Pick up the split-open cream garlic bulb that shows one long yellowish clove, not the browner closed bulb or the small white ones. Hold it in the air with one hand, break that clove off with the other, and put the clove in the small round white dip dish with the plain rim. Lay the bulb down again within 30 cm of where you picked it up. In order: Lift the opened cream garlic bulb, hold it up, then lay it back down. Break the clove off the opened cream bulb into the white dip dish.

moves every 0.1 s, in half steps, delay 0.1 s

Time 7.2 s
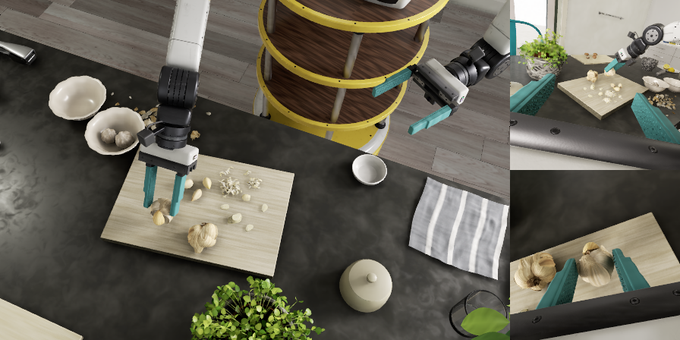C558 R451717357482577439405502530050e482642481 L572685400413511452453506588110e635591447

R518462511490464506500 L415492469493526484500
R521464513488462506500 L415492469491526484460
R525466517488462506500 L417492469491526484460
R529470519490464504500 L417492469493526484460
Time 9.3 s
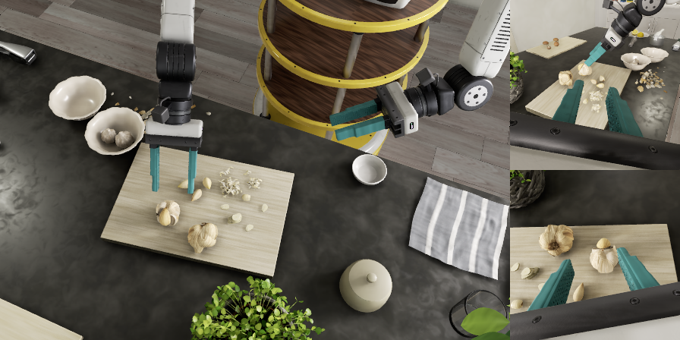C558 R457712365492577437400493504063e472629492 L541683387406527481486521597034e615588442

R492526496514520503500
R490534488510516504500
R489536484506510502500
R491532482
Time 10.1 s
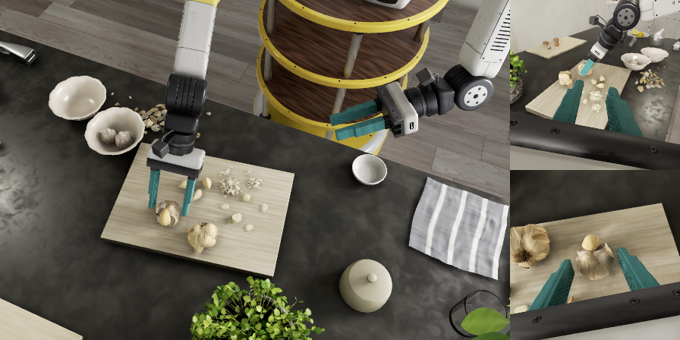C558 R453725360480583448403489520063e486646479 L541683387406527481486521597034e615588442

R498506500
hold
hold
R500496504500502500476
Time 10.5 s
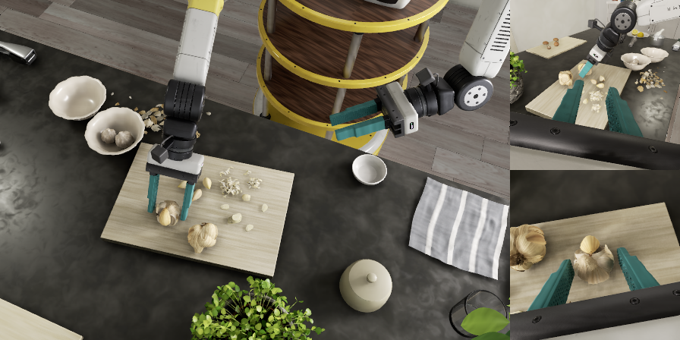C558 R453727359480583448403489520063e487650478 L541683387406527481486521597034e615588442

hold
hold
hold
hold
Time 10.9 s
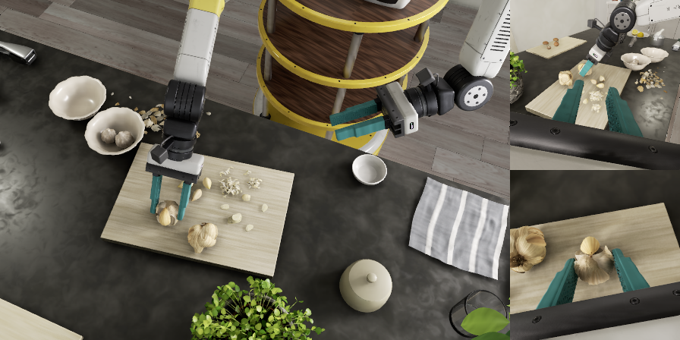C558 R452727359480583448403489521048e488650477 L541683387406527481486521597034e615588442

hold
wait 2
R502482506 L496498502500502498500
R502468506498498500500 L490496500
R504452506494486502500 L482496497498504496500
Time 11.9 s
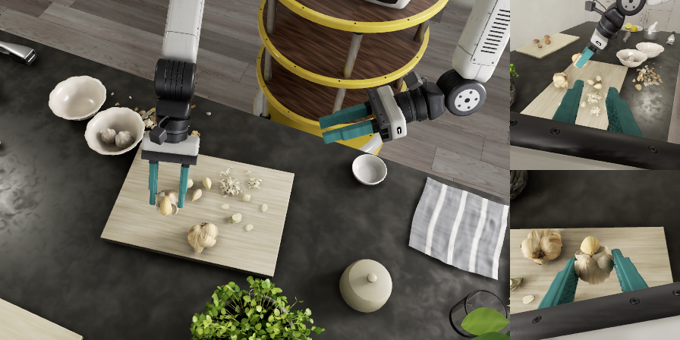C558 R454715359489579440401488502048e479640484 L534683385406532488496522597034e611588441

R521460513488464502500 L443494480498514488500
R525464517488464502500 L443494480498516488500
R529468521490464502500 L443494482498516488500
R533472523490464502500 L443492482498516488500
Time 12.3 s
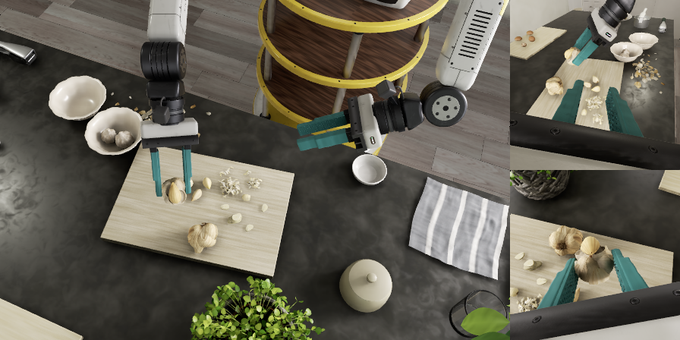C558 R459707362505574433404484476048e468637493 L521682380408540499509523597034e602589439

R535476523488464500500 L443494480498516488500
R535480525488464500500 L443494480498516488500
R535484527488462502500 L441498484498516488500
R539486529488462502500 L442502488498516488500
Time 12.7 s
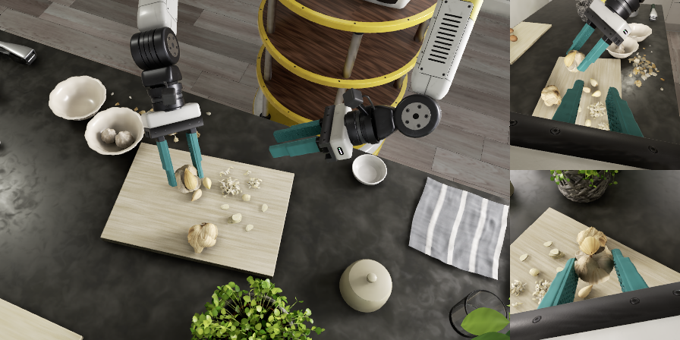C558 R467702367522568430415479452048e460641501 L508681375413549510524523594034e592593436

R539488529490464502500 L442508492498516488500
R537488529490464502500 L448516498496514488500
R537488527488464502500 L454520506498512490500
R535488527488466502500 L464520509498510492500
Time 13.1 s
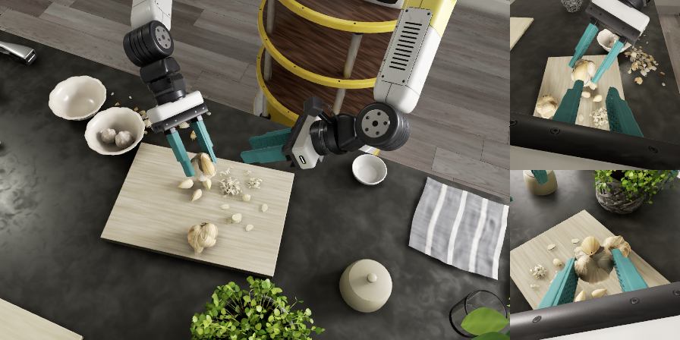C558 R475700372540564434431472433048e456648505 L496684373420557519537522590034e580600432

R531490525492470502500 L472518509498508494500
R523492519494478502500 L482512507500506496500
R516494511496488500500 L492506506500504496500
R508496508498494500500 L498502504
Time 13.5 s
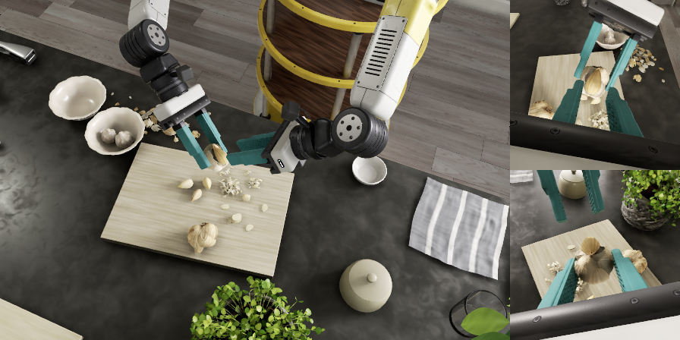C558 R480698377551560439446467422048e455653506 L491688375424560524544520588034e574605431

hold
R500498502 L500498502
hold
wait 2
R502498500 L500496504
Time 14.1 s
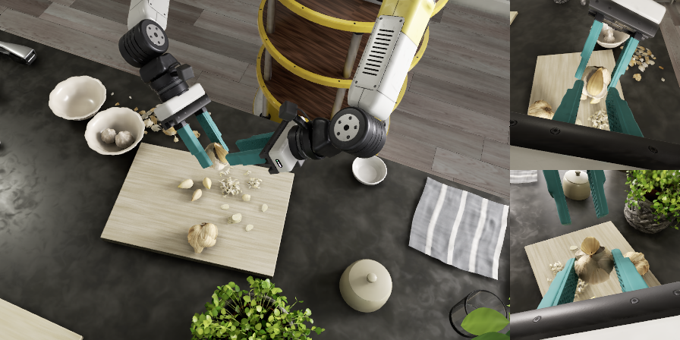C558 R481698377552560439447467422048e455654506 L490688375424561524544520588034e573606431

L502496506
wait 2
L500498502
R500498502
L498502504
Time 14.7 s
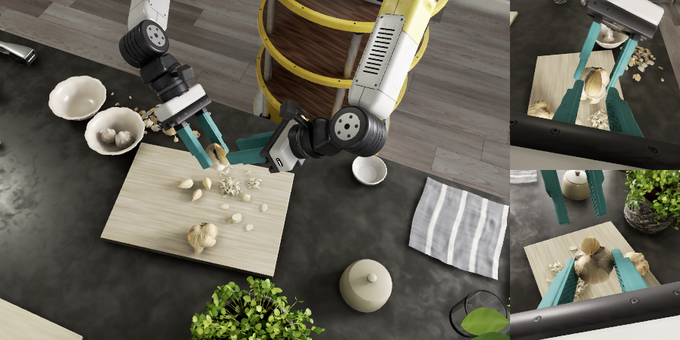C558 R481698377552560439447467422048e456654506 L490688375424561524544520588034e573605431

L494506504
L486510505
L480516507498500498500
L478520509
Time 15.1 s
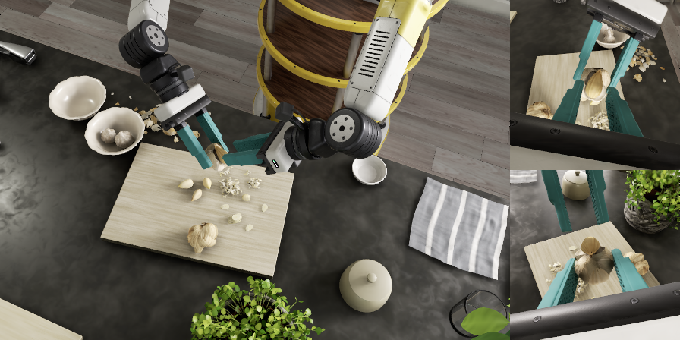C558 R481698376552560439447467422048e456654506 L488690375424561524544520587034e572606431

L482516507
L486510507500500500494
L490506506
L494504504
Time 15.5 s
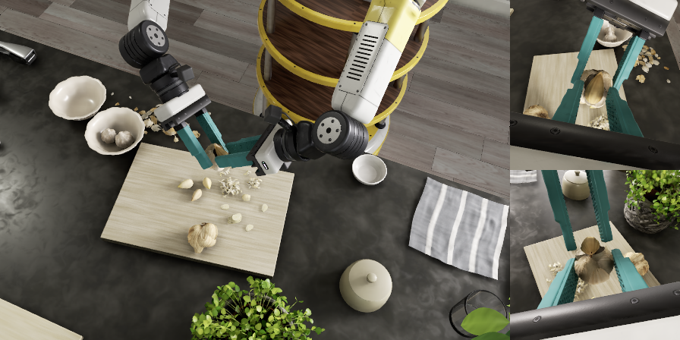C558 R481698376552560439447467422048e456654506 L484693377425562524544520587034e570608431

hold
hold
L500498504500500500494
hold
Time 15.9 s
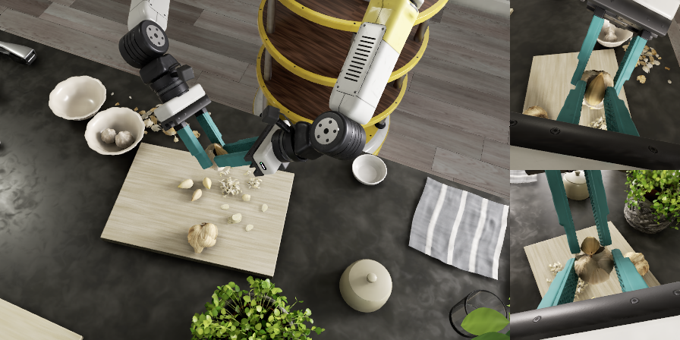C558 R481698377552560440448467422048e456654506 L484694377425562524544521587027e569609431

hold
hold
L502498504500500500494
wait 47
L502496502500500500489
L506494502
L510490500
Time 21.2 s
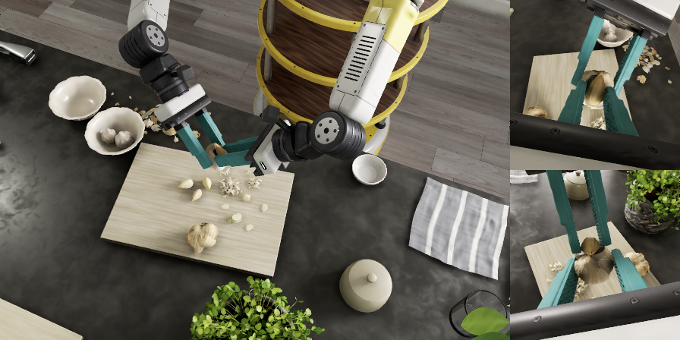C558 R481698377552560440448467422048e456654506 L484694377425562523544521587026e569609431

L516486497
L522482495
L528478491
L520480495
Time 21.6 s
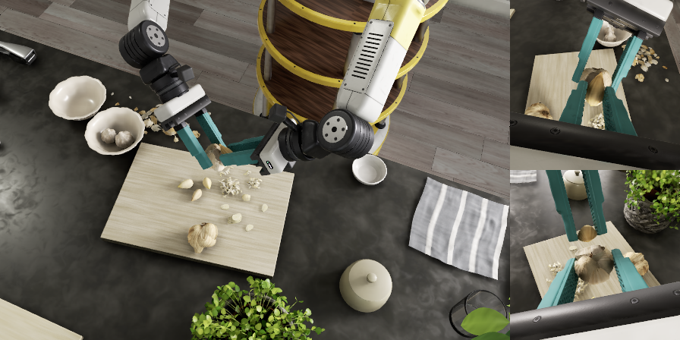C558 R481698376552560439447467422048e456654506 L487691376425562524544521587024e571607431

L514486497
L506492500
hold
hold
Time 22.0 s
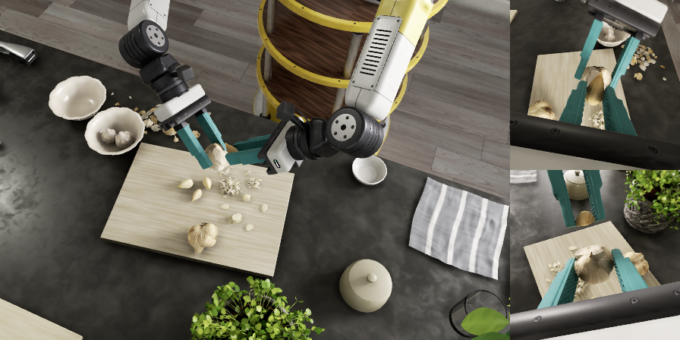C558 R481698377552560439447467422048e456654506 L490689375425562524544520587024e573606431

R498498500500504500500 L508500504500496498500
R494500496502508500500 L520504507502490496500
R486500493504516498500e504484494 L538506511504484494500
R479500487508522498500e506478492 L552512512506478490500
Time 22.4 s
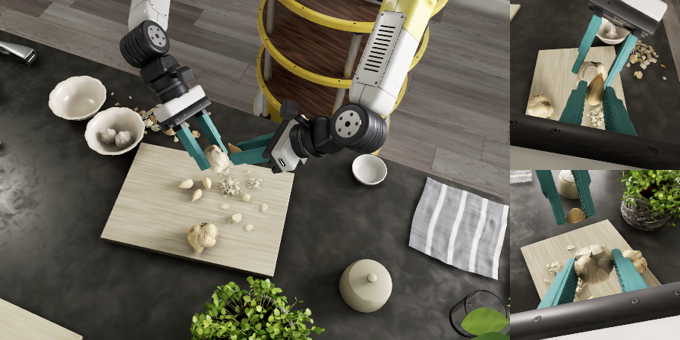C558 R480699375550561438444468424048e456653506 L493689375425563520540519590024e574604432

R473502483510528498500 L565514514508472488500
R471504481510532498500 L571518515507470486500
R471506481510532500500 L575518515507468486500
R471504479510532500500 L575518515507468486500
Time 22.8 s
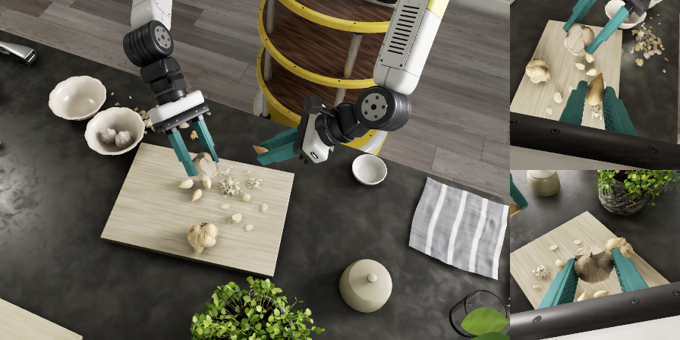C558 R474700371537565433428475435048e456647505 L507693378428569508521511597024e580593437

R469506481510532498500 L575518515507468484500
R469506481510532498500 L575518517507468484500
R469508483510532498500 L575518517507470486500
R471508483510532498500 L575518517509470486500
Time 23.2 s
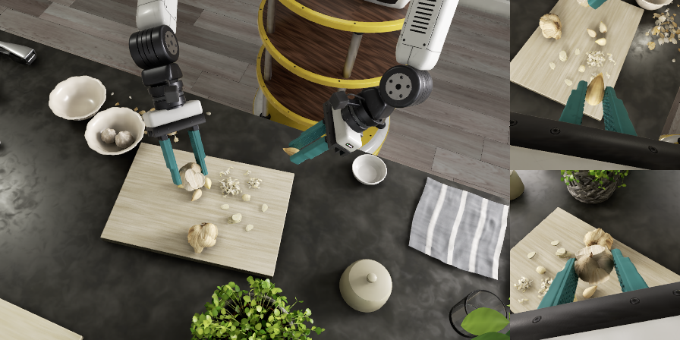C558 R467702366522570432414481453048e460641501 L524698381436576495497504600024e585584444

R471514483510532498500 L575520517509468486500
R471516485510534500500 L575520517507468486500
R475518487510534500500 L573524517507468486500
R478518489510532498500 L573526517507468484500
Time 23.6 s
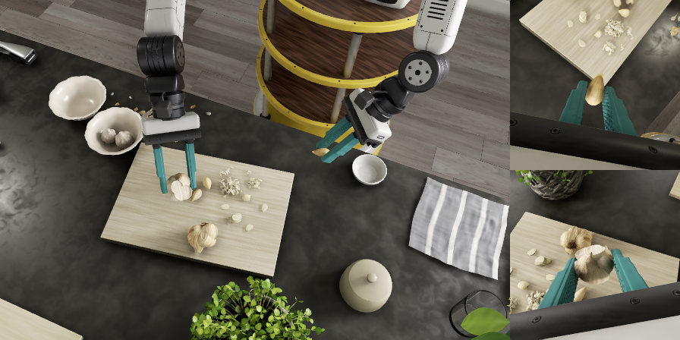C558 R461705362506575434404485474048e467637494 L540702384446583485473499596024e588578449

R478522491510532498500 L573528517507468484500
R478526493510532498500 L573528519507468486500
R482528493510532498500 L571532519507468486500
R484528495510532498500 L569534517507470486500
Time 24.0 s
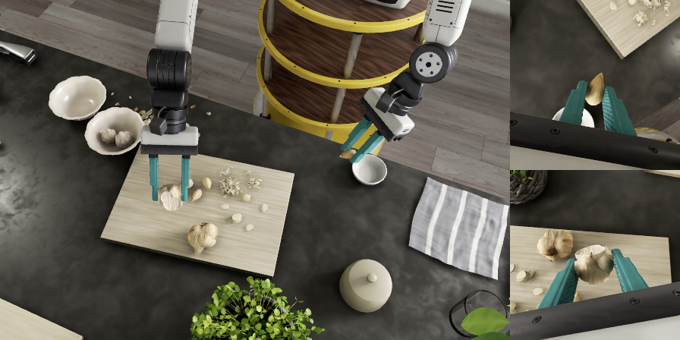C558 R456711359493580440401489497048e475638487 L556709388460589479450498586024e589576452

R488524498510530500500 L565534516507472486500
R490522500508524500500 L555530516506474488500
R494516502506518500500 L539522515504482492500
R498508504502512500500 L524512509504488494500
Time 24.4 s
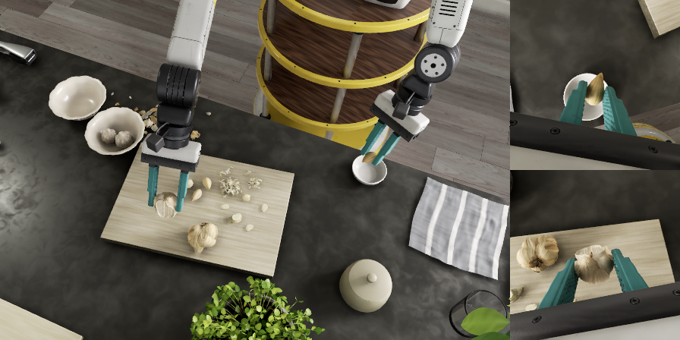C558 R453717358483584448402490517048e486644479 L569716390473593476433500574024e588576452

hold
R500498506500500500500 L500500504
hold
L500498502
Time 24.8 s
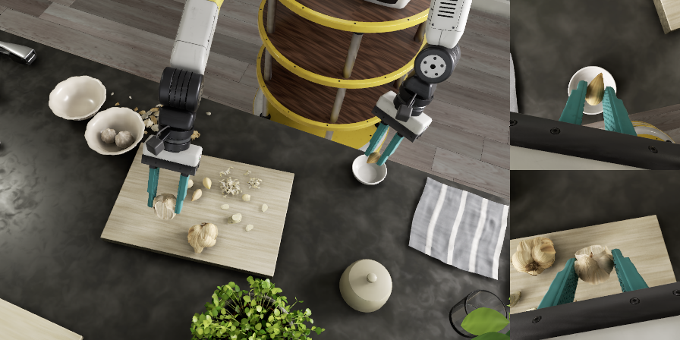C558 R453718358481584450403490520048e489647477 L572718391476594477430500572024e587577451

hold
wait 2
R500498508 L498498502
hold
hold
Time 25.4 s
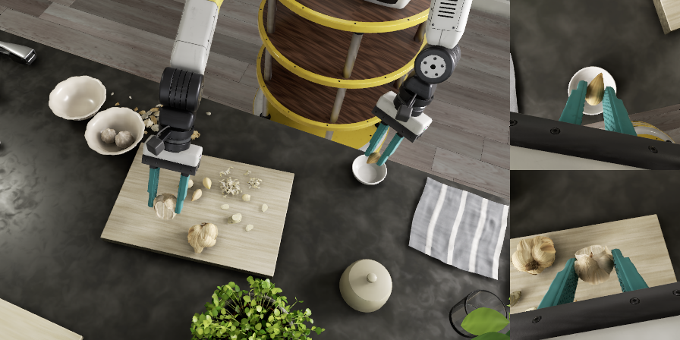C558 R453718358481584450403490520048e489647477 L571717391476594477430500572024e587577451

hold
R500496506 L498510502
L498522500
L498536500
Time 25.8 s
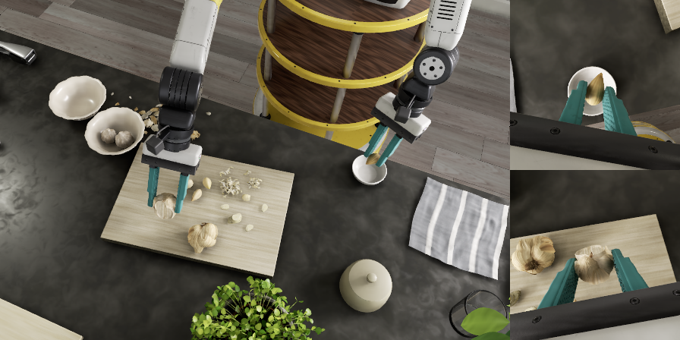C558 R452718358481584450403490520048e489646477 L571719391476594477430500572024e587577450

L498546500
L498542500e515534465
L500534502e513528473
L500524504e511522480
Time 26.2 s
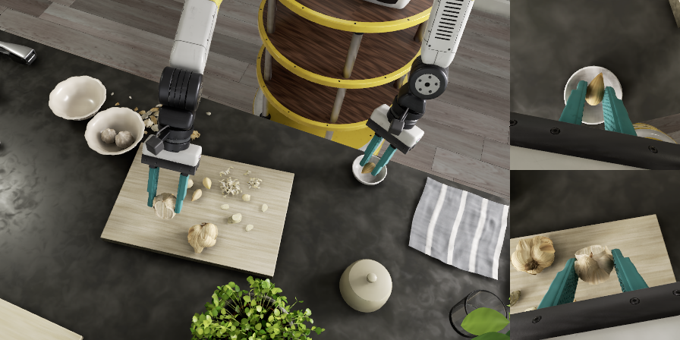C558 R452718358481584450403490520048e488646477 L571728390476594477430500572024e590583444

L500514502498500500510e507516486
L500506502500500500505e502510492
L500502504500500500500e498506494
Le494504496
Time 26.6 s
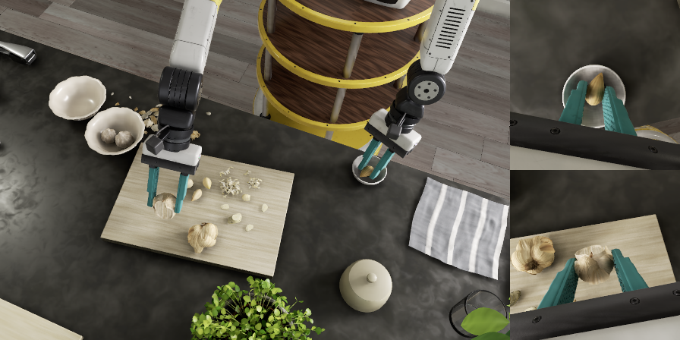C558 R452718358481584450403490520048e488646477 L571732390476594477430500572024e593586441

hold
hold
hold
hold
R502504504 L500488504
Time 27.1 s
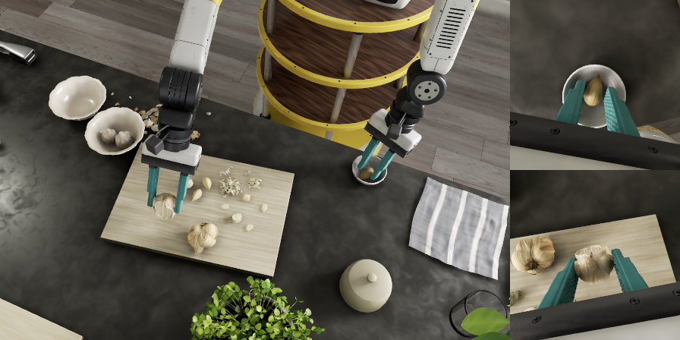C558 R452718358481584450403490520048e488646477 L571732390476594477430500572029e592586441

R502510504 L500474504
R502518506 L500452506
R500522506 L502432508
R500524506 L504424508
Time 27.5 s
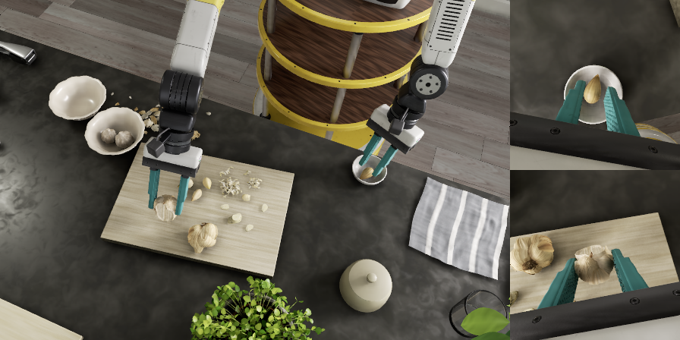C558 R453720358481584450403490520048e489648477 L571726390476594477430500572029e590582445

R502520506 L504428506500500500540
R502516506 L504446506
R500510506500500500514 L502468506
L500486504
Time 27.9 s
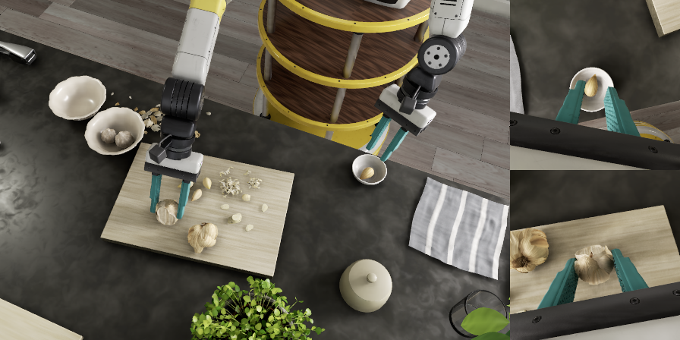C558 R453726358481584450403490520048e490652476 L572711391476594476430500572030e585573456

R502500506 L500494502
hold
hold
hold
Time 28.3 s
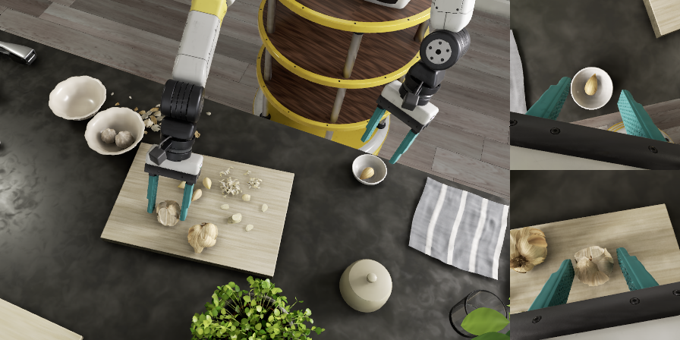C558 R452726358481584450403490520062e491653476 L572709391476594477430500572069e585572457

R502496506
R504486510
R507474518
R509452532
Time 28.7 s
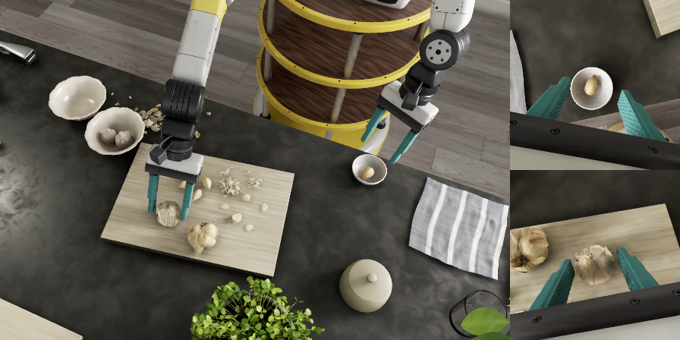C558 R453726359481584450403490520062e490651477 L572709391476594477430500572069e585572457

R514434542500500500528e459402534
R514424542e473406533
R513428538e483426529
R509446528
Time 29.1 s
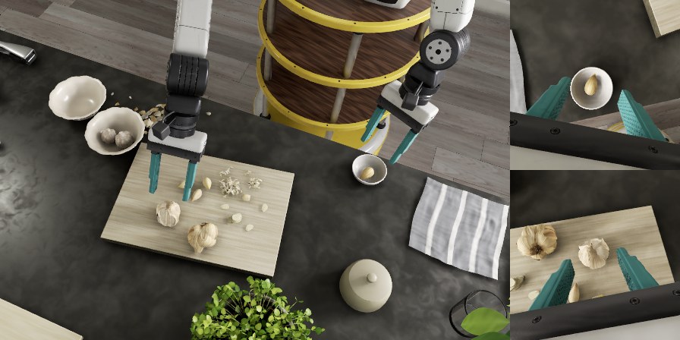C558 R455713366480584450403489520067e481630484 L572709391476594477430500572069e585572457

R507466518
R504484508
hold
hold
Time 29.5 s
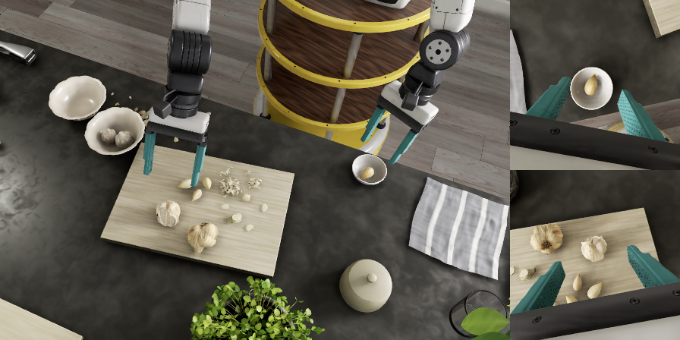C558 R457705369481584450403489520090e479622488 L572709391476594477430500572069e585572457

hold
hold
R500498504
hold
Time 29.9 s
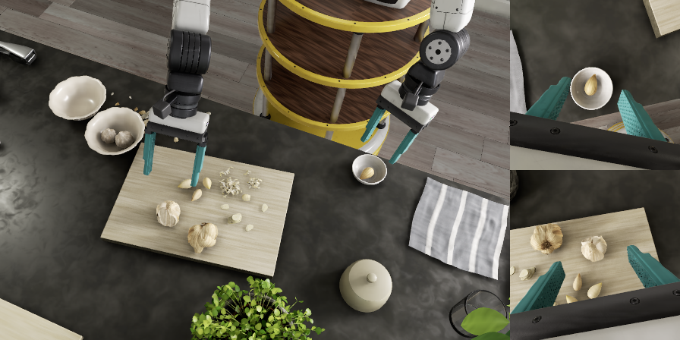C558 R457705369481584450403490520090e479622488 L572709391476594477430500572069e585572457

hold
hold
hold
hold
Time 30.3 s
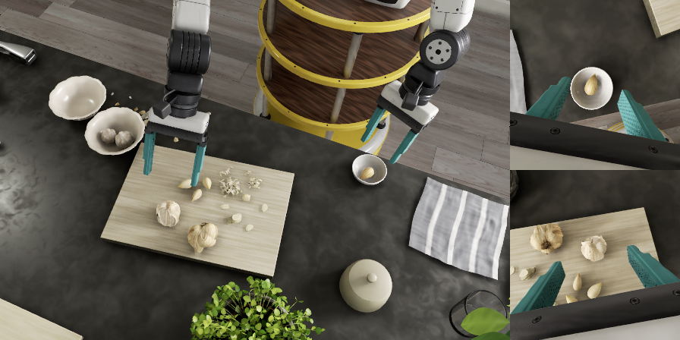C558 R457705369481584450403490520090e479622488 L572709391476594476430500572069e585572457

done
